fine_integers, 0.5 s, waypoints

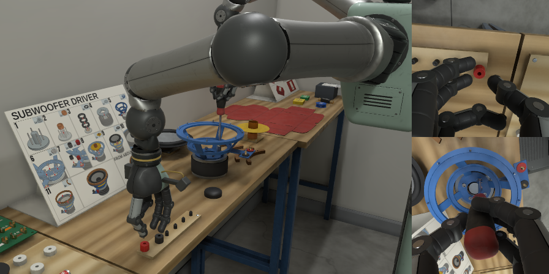R 504 -25 1105, -1 6 -100, -98 19 2, 25, tips 0 -21 145, 23 -1 141, 0 21 145, -23 4 143. L 431 466 922, -1 0 -100, 1 100 0, 18, tips 0 18 145, 23 -15 147, 0 -17 146, -23 20 108. Base. Camera -15 1076 1380, 43 -84 -32, -88 -47 3
50430,-2530,110515,-19709,23996,808,2476,0,-2146,14463,2303,-83,14075,0,2100,14533,-2303,365,14338,43088,46561,92171,-192,-31288,-58,1773,0,1804,14517,2303,-1477,14661,0,-1740,14640,-2303,2049,10818,0,0,0

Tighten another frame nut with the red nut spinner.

50442,-2535,110522,-18112,25202,768,1039,0,-1334,14203,2303,-225,14180,0,1200,14331,-2303,38,14156,43108,46477,92192,-247,-31310,-76,1761,0,1812,14510,2303,-1448,14651,0,-1751,14635,-2303,2032,10794,-21,42,3
